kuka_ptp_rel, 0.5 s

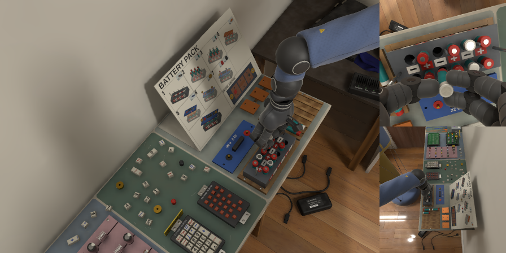R joints 95 30 -110 108 -67 0 66, 698 -70 98, -1 9 -100, -20 98 9, 5, tips 0 -15 158, 15 13 160, -15 12 160. Torso joints 773. Base. Camera 227 318 1092, 53 -15 -83, -40 -91 -9

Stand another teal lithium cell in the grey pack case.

PTP_REL {A1 -0.58, A2 -0.23, A3 -0.09, A4 -0.23, A5 0.24, A6 -0.51, A7 -0.04}
GRIP(0.0)
